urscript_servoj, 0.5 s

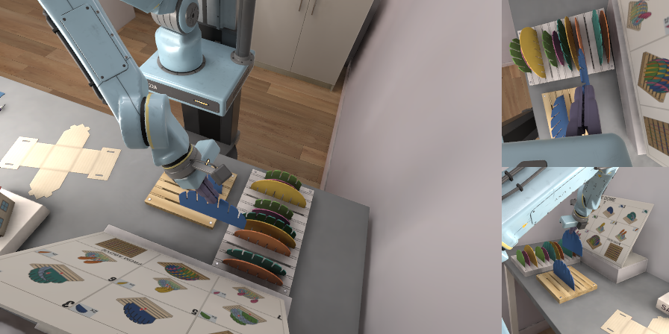R joints 7 51 52 96 -26 34 121, 558 340 973, 3 56 -83, 100 -1 4, 1. Torso joints 532. Camera 779 448 1447, -56 -10 -82, -33 94 11
servoj([0.1159, 0.8833, 0.9089, 1.6695, -0.4560, 0.5903, 2.1146])
rq_move(252)
set_torso([0.532])

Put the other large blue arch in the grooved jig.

servoj([0.3341, 0.7676, 0.9565, 2.0534, -0.4422, 0.3580, 2.1599])
rq_move(255)
